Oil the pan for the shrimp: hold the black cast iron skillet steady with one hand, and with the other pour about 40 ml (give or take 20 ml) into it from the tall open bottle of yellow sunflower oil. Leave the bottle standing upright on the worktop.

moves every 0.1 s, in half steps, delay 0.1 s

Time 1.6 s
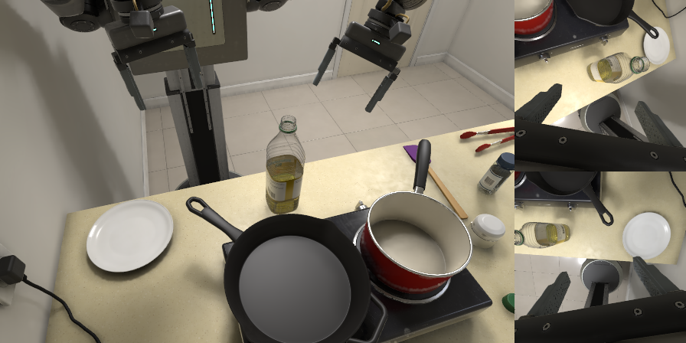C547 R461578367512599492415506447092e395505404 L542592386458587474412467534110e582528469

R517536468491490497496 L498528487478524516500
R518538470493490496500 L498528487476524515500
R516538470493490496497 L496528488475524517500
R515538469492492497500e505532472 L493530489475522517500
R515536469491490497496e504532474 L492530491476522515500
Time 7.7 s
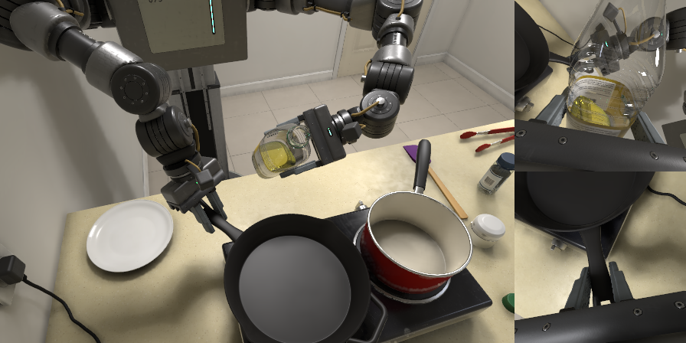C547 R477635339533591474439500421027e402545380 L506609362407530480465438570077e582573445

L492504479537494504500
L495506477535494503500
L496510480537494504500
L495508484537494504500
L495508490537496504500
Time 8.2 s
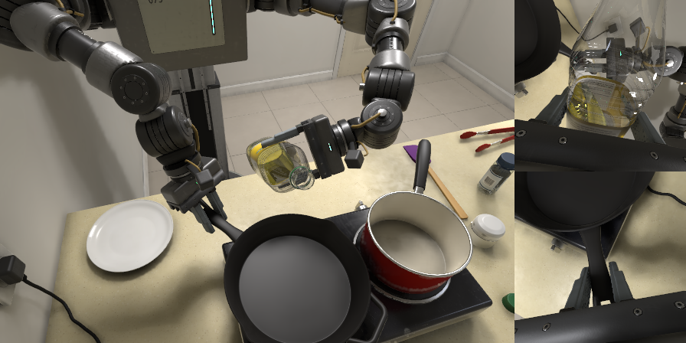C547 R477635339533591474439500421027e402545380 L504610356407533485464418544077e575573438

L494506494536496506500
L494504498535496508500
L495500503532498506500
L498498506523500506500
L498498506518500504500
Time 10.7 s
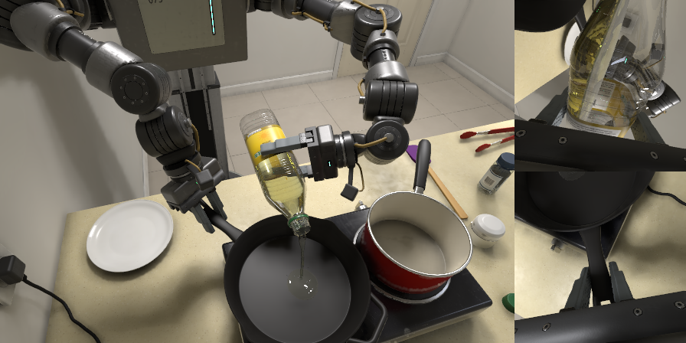C547 R477635339533591474439500421027e402545380 L503609356403525501475404487077e565576429

hold
hold
hold
hold
hold
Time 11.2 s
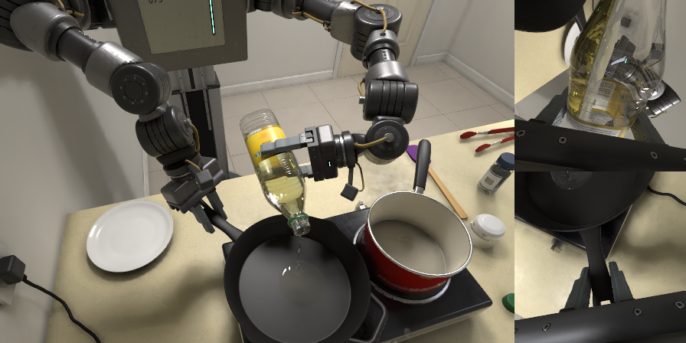C547 R477635339533591474439500421027e402545380 L503609356403525501475404487077e565576429

hold
hold
hold
hold
hold
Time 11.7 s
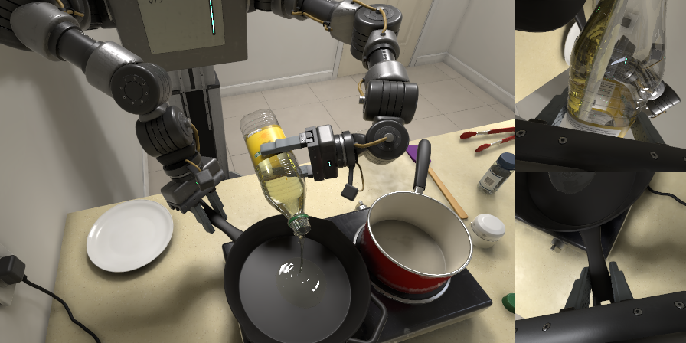C547 R477635339533591474439500421027e402545380 L503609356403525501475404487077e566576429

hold
hold
hold
hold
hold
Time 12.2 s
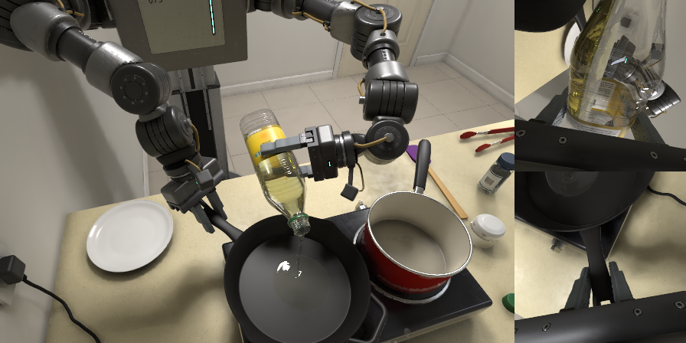C547 R477635339533591474439500421027e402545380 L503609356403525501475404487077e566576429

hold
L501500498487500496500
L501504496475500494500
L502504494467502491500
L504506495465502491500
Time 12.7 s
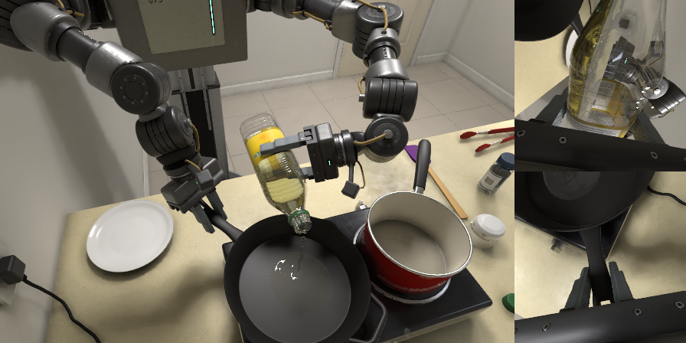C547 R477635339533591474439500421027e402545380 L503610356404528498472404498077e566576430

L503504497461500491500
L504504499463500492500
L506500502463502492500
L505496504462502494500e522488522
L503494509461504496500
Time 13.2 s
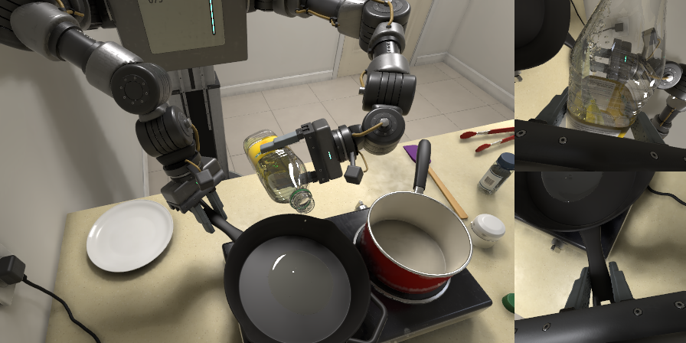C547 R477635339533591474439500421027e402545380 L504611355406533489465412531077e571574433

L504492514463504496500
L504492520463506496500
L505488523463506496500
L506490525463506496500
L508494526463508496500
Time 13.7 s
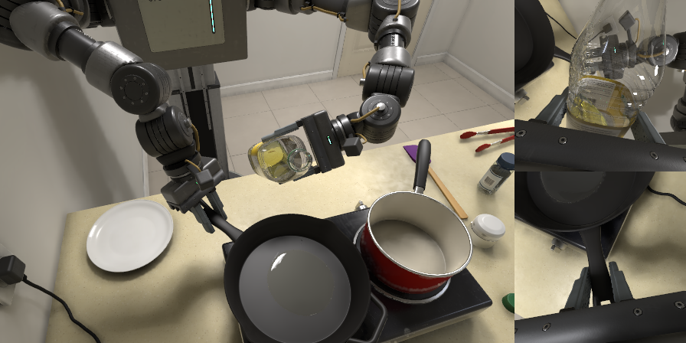C547 R477635339533591474439500421027e402545380 L505609359407532481463430561077e578572440

L508502528463508496500
L506504527463508496500
L508510526464508494500
L508512526464508494500e515496524
L510516527464508494500
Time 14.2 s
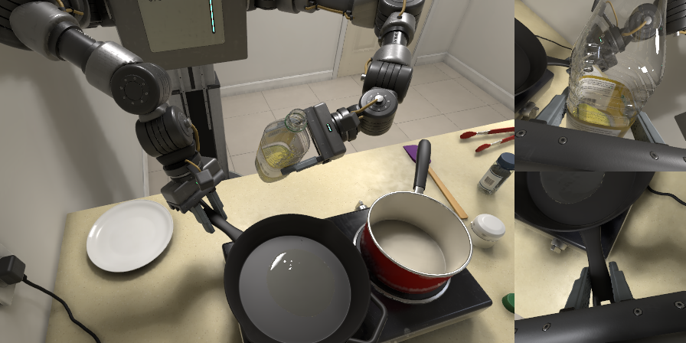C547 R477635339533591474439500421027e402545380 L507610366407529477466456583077e584573448

L510522528465510492500
L510528527465508492500
L508542526465508492500
L509562524466508493500
L508574520472506495500
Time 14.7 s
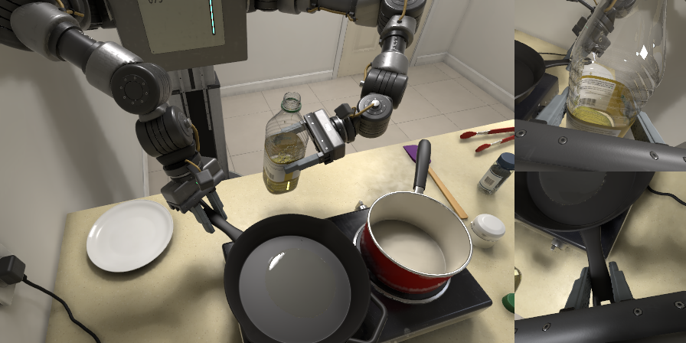C547 R477635339533591474439500421027e402545380 L509619372407527475471488595077e587574453

L506574515482504496500
L502560507
L499544504
L499528502500500500500
L499514502
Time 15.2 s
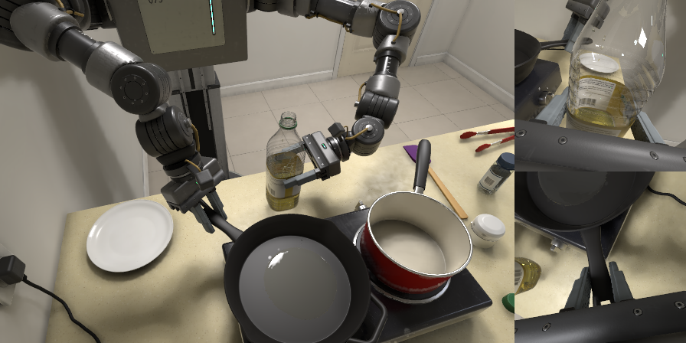C547 R477635339533591474439500421027e402545380 L510635375407526474473499596077e587583453

L500510500
L500504500498500499500
hold
hold
hold
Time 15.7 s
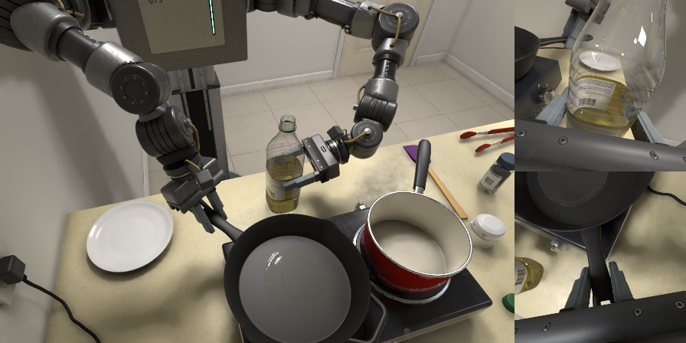C547 R477635339533591474439500421027e402545380 L510636375407526474473500596077e586585453

hold
hold
hold
hold
R499498502500500500540 L500500500500500500533
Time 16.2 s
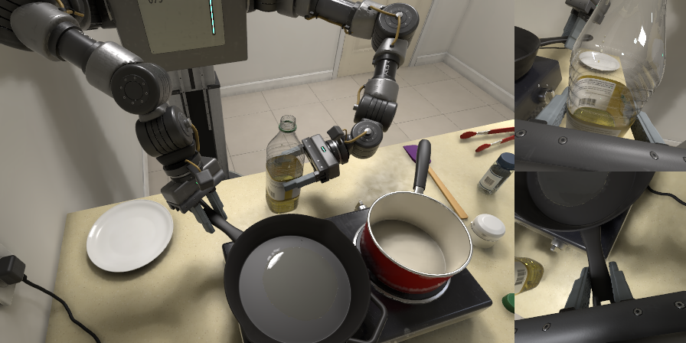C547 R477635339533591474439500421027e402545380 L510636375407526474473500596077e586585453

R499498502500500500540
R499498502500500500540
R500500500500500500526
hold
hold
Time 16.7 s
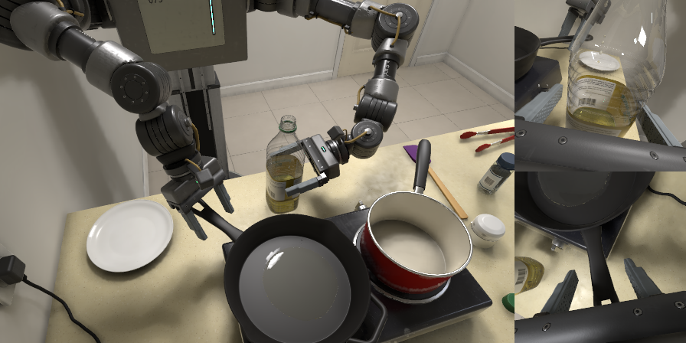C547 R477635339533591474439500421070e402545380 L510636375407526474473500596110e586585453

hold
R495490503 L509494503
R492480506 L525486508e510482514
R489462507 L546470515
R488450511 L557456519
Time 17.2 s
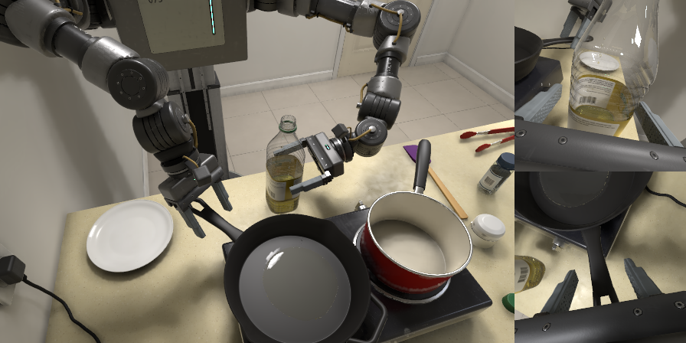C547 R476632339533591474439500421070e401544380 L514634375407526474473500596110e587584454

R487440513 L561446520
R490436511e480454516 L559438518
R489438507e485456518 L556432516
R492438504e488460517 L552428515
R495440503e491464516 L546430513
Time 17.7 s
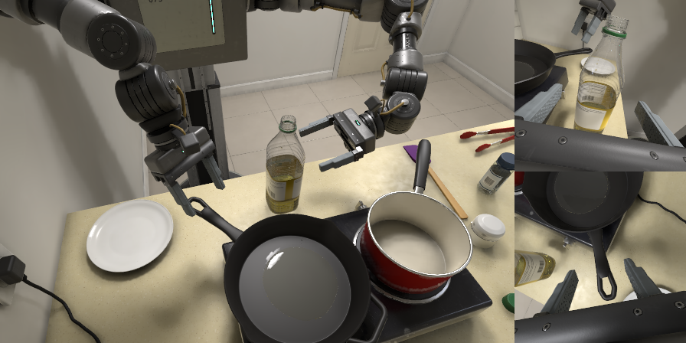C547 R474617342533591474439500421070e397533384 L529619380407526474473500596110e593575464

R497442503e492466516 L542432512
R499454502e495474515 L532444511
R500468500e499484510 L523460508
R500482500e498490506 L511478504
Re499496502
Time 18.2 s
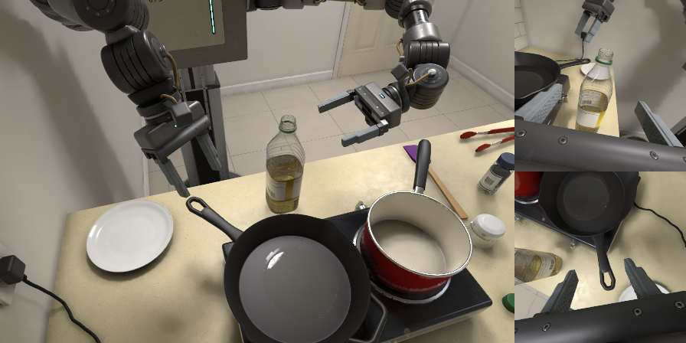C547 R473605342533591474439500421070e395526387 L538605383407526474473500596110e596568471

hold
hold
hold
hold
hold
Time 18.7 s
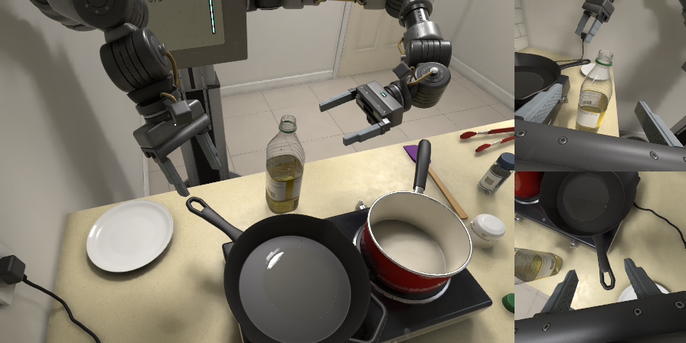C547 R473605342533591474439500421070e395526388 L538605383407526474473500596110e596568471

hold
hold
hold
hold
hold
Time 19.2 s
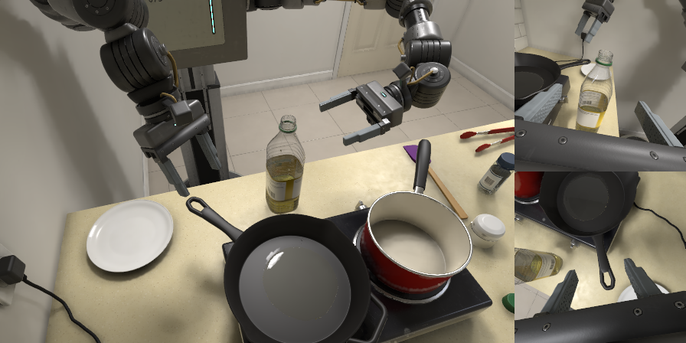C547 R473605342533591474439500421070e395526388 L538605383407526474473500596110e596568471

hold
hold
hold
hold
hold
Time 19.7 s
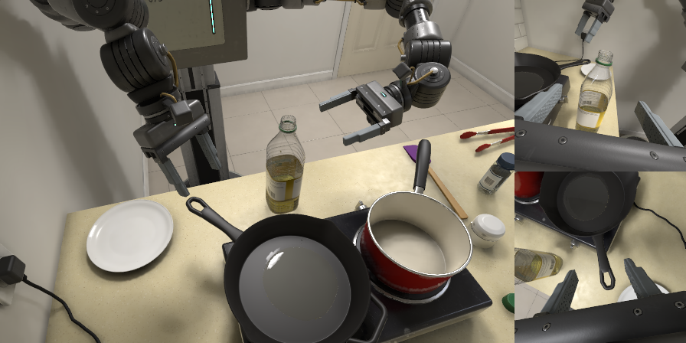C547 R473605342533591474439500421070e395526388 L538605383407526474473500596110e596568471

done
